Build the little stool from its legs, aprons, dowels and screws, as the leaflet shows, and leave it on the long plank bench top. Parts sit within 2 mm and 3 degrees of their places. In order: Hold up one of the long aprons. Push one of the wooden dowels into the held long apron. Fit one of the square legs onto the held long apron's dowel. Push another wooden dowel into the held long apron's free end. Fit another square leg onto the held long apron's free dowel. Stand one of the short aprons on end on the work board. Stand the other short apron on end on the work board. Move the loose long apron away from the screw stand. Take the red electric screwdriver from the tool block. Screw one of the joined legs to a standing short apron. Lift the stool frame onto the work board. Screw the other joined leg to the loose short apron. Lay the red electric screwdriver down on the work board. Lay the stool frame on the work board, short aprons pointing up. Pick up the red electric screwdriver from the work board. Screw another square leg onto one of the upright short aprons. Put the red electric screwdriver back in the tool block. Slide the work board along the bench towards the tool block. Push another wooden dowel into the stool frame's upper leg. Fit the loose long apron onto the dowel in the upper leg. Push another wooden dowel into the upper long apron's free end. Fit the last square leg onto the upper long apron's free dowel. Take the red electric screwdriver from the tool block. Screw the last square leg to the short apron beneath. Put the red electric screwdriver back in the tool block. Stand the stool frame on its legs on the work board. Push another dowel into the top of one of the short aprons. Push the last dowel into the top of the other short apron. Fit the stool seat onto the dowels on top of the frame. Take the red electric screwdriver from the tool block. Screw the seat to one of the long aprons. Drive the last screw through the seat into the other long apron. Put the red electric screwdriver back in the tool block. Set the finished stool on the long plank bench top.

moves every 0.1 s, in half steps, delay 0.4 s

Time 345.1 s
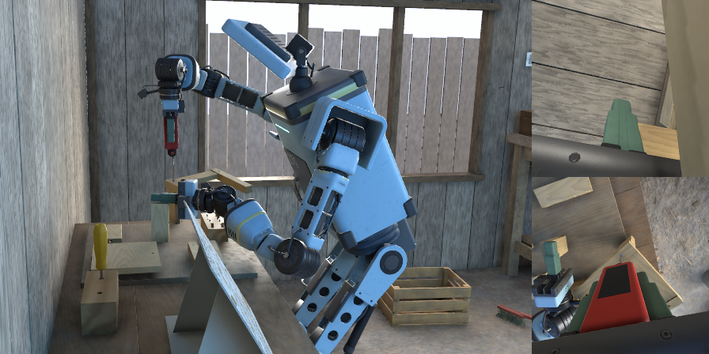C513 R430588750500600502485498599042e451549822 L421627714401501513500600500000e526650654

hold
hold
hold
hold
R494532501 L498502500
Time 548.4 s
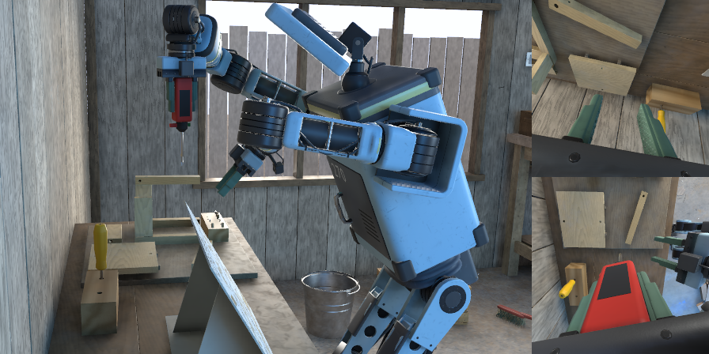C513 R453554644500600500590500544042e480534708 L477607650437577491517502401044e504553579

B498533500
B497532500
B498530500
B498528500
B498527500
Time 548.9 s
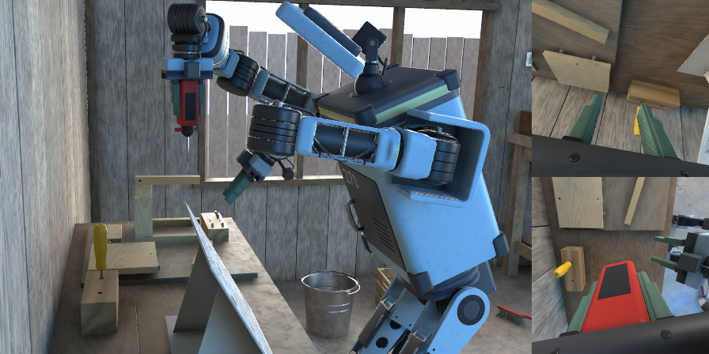C513 R458554628500600500590500544042e484534693 L481607633437577491517502401044e508553564

B498525500
B499523501
B499521501
B499519500
B499517500
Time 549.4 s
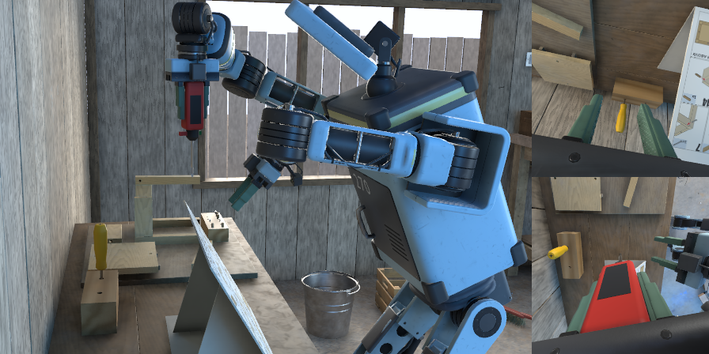C513 R463554613500600500590500544042e489534678 L486607618437577491517502401044e513553548

B499515500
B499512500
B499510500
B499508500
B500506500
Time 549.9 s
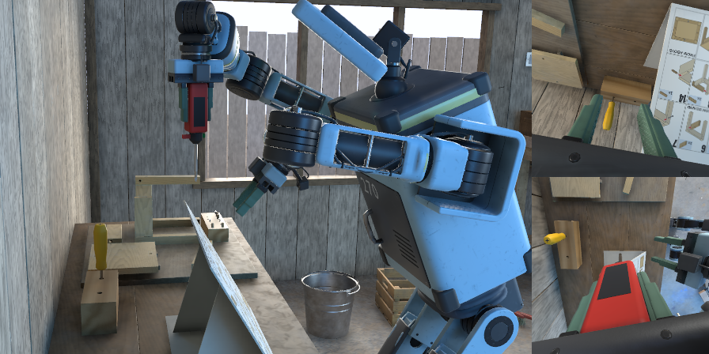C513 R466554603500600500590500545042e492534667 L489607608437577491517502401044e516553538

hold
B500501502
B500500511
B500500526
B500500541
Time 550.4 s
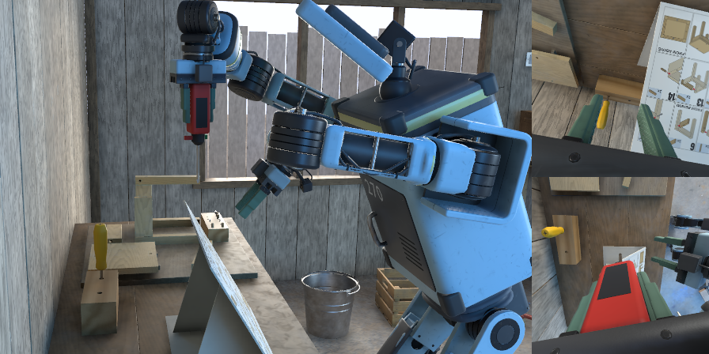C513 R467554598500600500590500545042e494534662 L490607603437577491517502401044e517553533

B500500553
B500500563
B500500570
B500500573
B500500572
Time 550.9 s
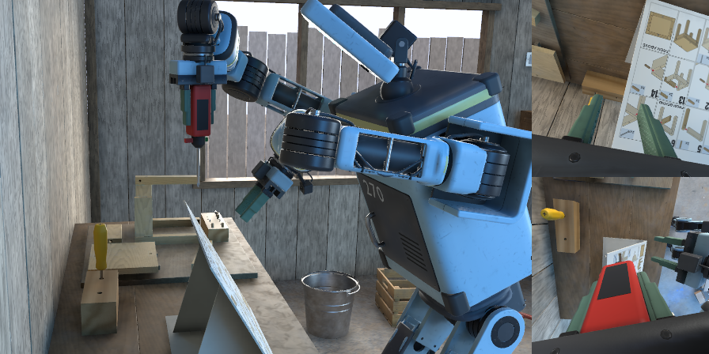C513 R469554587500600500585500552042e490534655 L491607594438577485526502403044e523553527

B500500568
B500500560
B500500550
B500500538
B500500523
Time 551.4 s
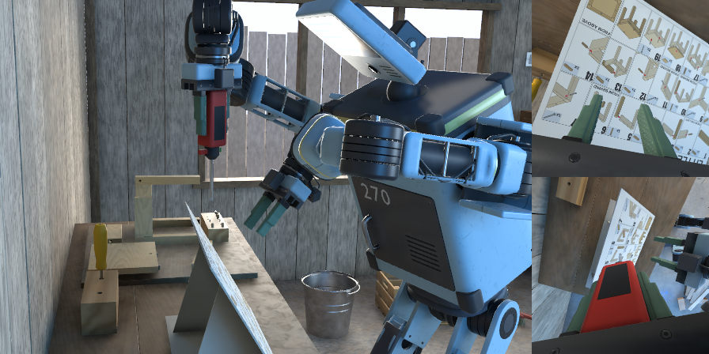C513 R479554554500600500569500573042e483534626 L500607567444577469550502413044e547553511

hold
hold
R485494508500516500500e498492514 B500500500
R470492516500532500500e495480525
R455488524500548500500e497464537
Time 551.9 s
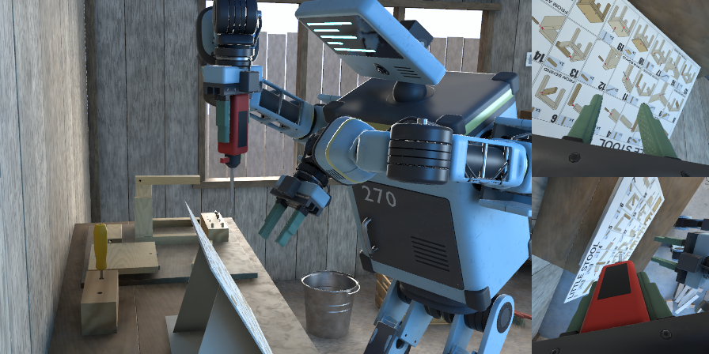C513 R489554538500600500557500582042e482534607 L507607553449577462562502421044e565553504

R445488529500558500500e500456544
R438490532500564500500e502458542
R438492532500564502500e499474534
R437494530500564502500e494490527
R437498530500564500500e491498521
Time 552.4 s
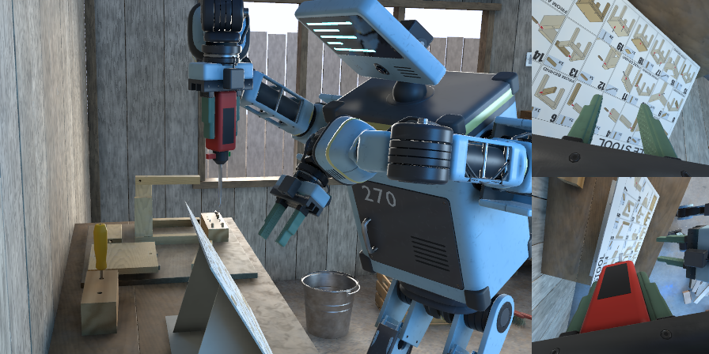C513 R482552541500600500577500564042e482530611 L507607553449577461562502421044e565553504

R437498530500564500500
R438498532500564502500
R438496532500564502500
R438498532500564500500
R437500530500562500500
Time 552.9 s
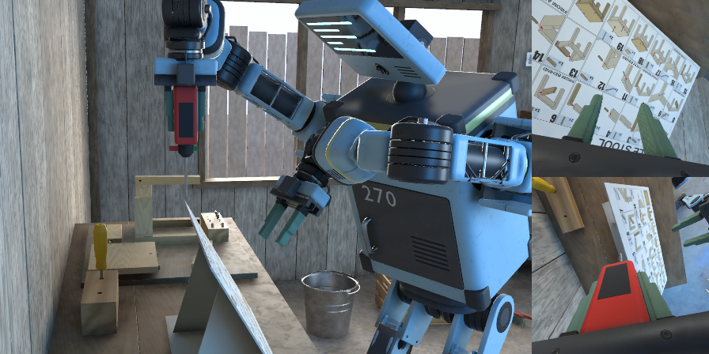C513 R465551550500600500600500509042e480524620 L507607553449577461562502421044e565553504

R437500530502564502500
R437498530502564502500
R439498530500564502500
R441502530500564502500
R443508530500564502500
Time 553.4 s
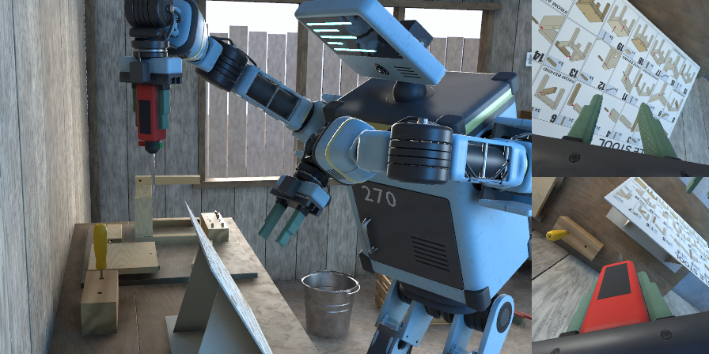C513 R448551558500600499587499451042e478525623 L507607554449577461562502421044e565553504

R453518524502562500500
R462530519502562500500
R472546514500564502500
R477556511500564502500
R483562510500564502500
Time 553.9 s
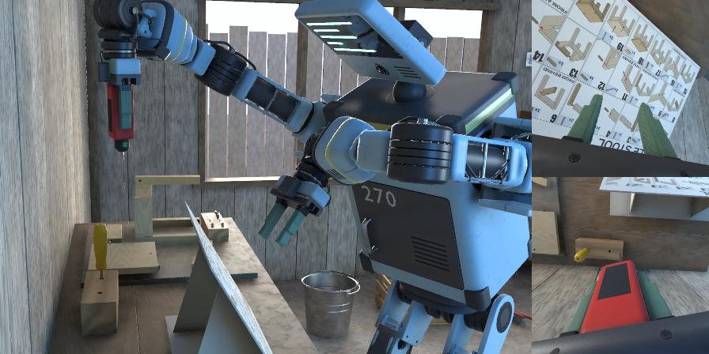C513 R430554567500600500538500408042e478529620 L507607554449577461562502421044e565553504

R487564508500564500500e484516530
R489566508500564500500
R489566508500566502500
R487566508500564502500
R487566508500564500500
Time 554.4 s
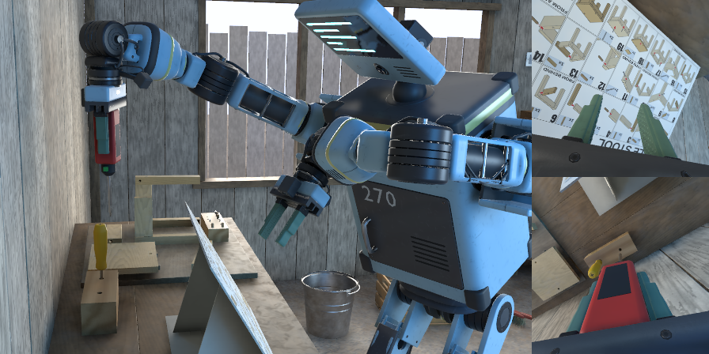C513 R425567570500600500485500401042e473533625 L507607554449577461562502421044e565553504

R487566508500564500500
R487566508500564500500
R489566508500564500500
R489562508502562500500
R491552505502552500500
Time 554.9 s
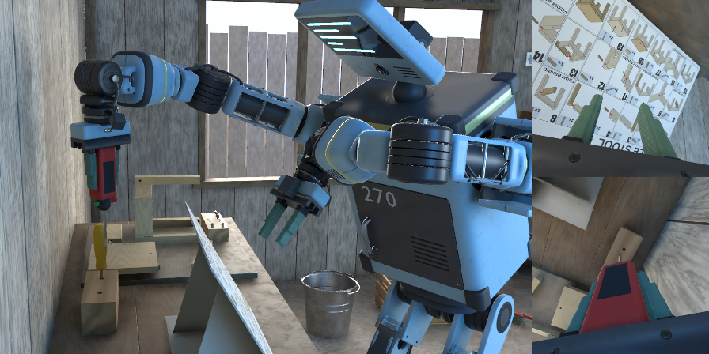C513 R421586572500600500432500427042e469539631 L507607554449577461562502421044e565553504

R492538503500540502500
R496520503500522502500
hold
hold
hold
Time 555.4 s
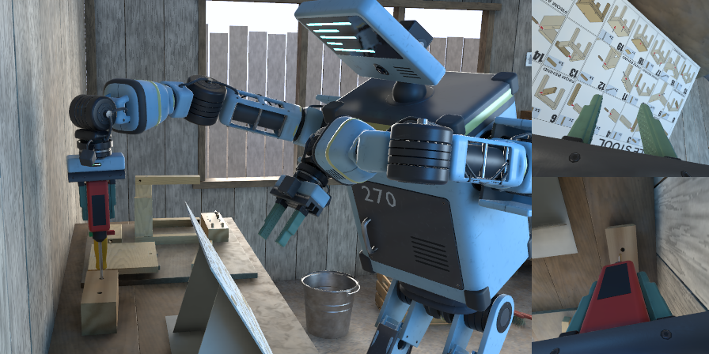C513 R418602573501600500404501472042e466546633 L507607553449577461562502421044e565553504

hold
hold
R500496502
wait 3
R497514496500502500500
R497530494
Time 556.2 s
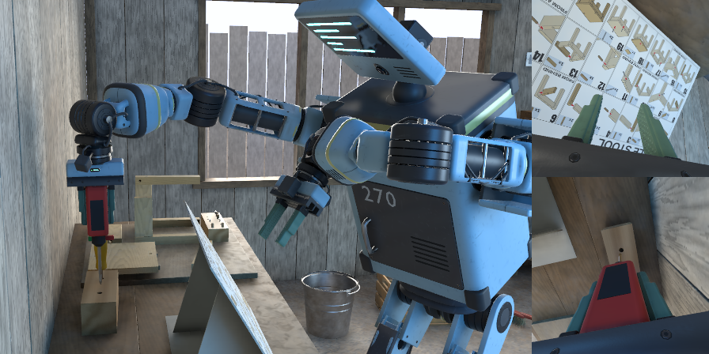C513 R417604574500600500402500478042e466547633 L507607553449577461562502421044e565553504

R499532494500502500500
R499522496
R500518498
R500516500
R500510500
hold
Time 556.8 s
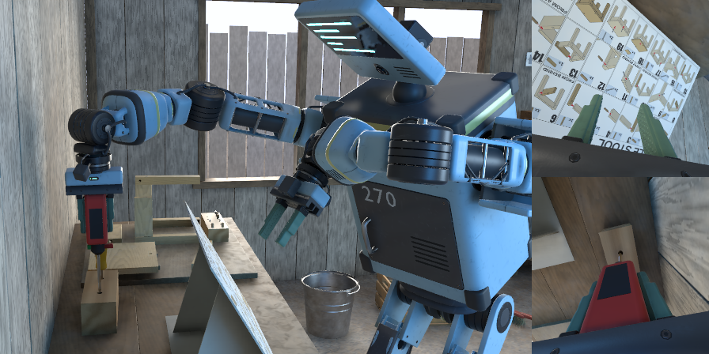C513 R417609573500600500402500479042e466550632 L507607553449577461562502421044e565553504

hold
hold
R502522500
R502546500
R500558500
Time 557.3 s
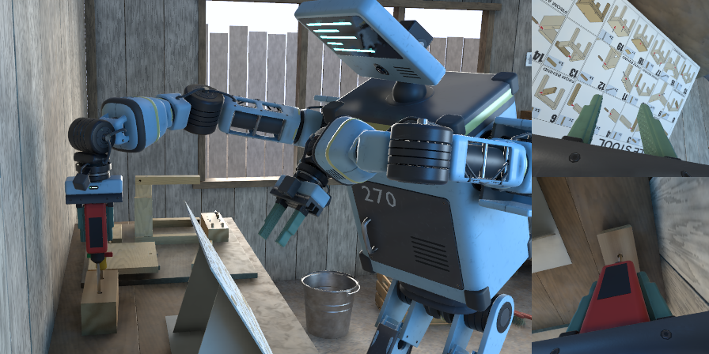C513 R417613573500600500402500480042e465551632 L507607553449577461562502421044e565553504

R500548500
R502528500
R502508500
hold
hold
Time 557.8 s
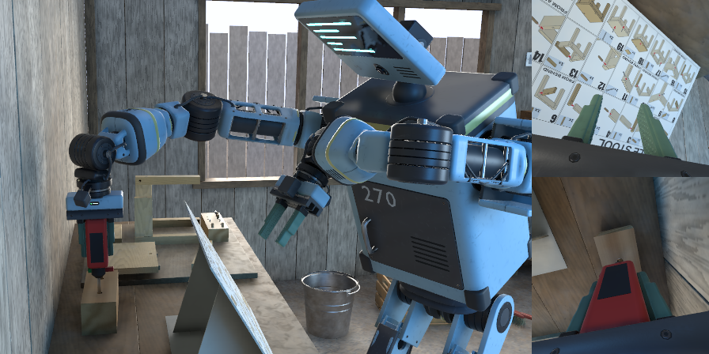C513 R417623573500600500402500480042e465555632 L507607554449577461562502421044e565553504

L500498500
L502496500500502502500
hold
R500498498 L504496499
R500476498 L514482502
R498450498 L527466503
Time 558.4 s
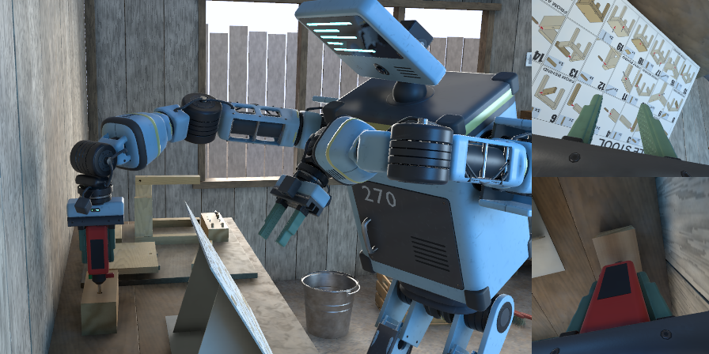C513 R417625573500600500402500480042e465557632 L507606554449577461562502421044e565553504

R500434500 L533460504
R500442500 L533464506
R500466500 L521478503
hold
R500498500
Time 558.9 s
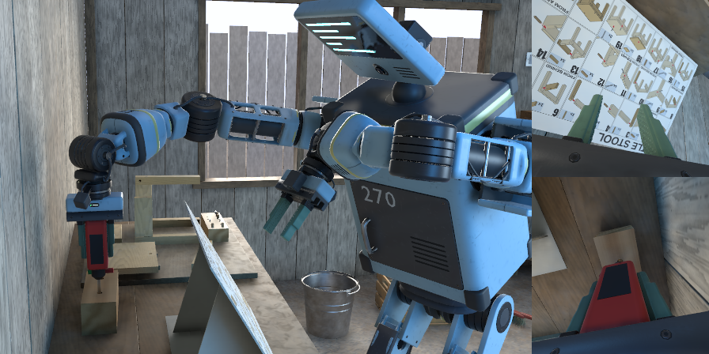C513 R417620573500600501402500480042e465555632 L510602554448576462561502421044e567551503

hold
B500500499
R500498500 B500500492
B500500480
B500500464
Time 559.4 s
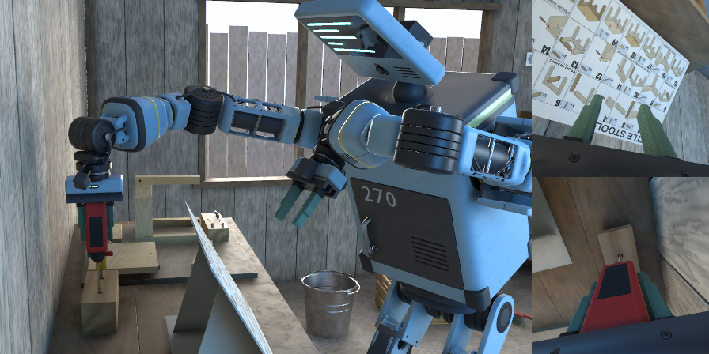C513 R417612573500600500402500480042e465551632 L515598554448576462561502421044e568548502

B500500451
B500500440
B500500432
B500501427
B500500426
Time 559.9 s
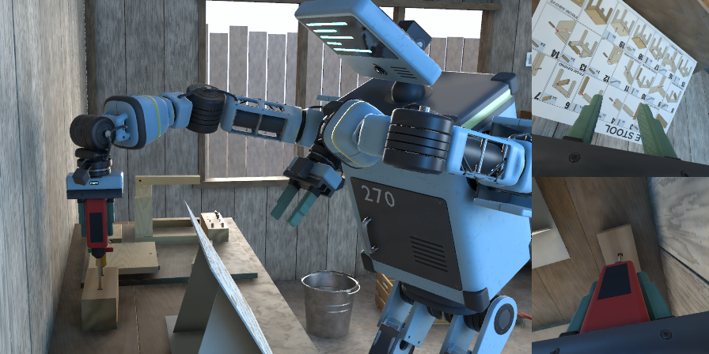C513 R415612582500600498401500485042e467551640 L512598559446576465557502418044e562548504

B500500428
B500500435
B500500443
B500500455
B500500468
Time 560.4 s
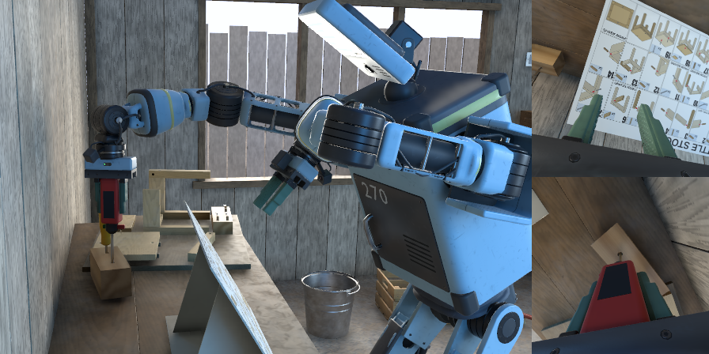C513 R414612627500600493400501510042e478552673 L501598582439577480534502406044e536548516

B500500483
hold
hold
hold
hold
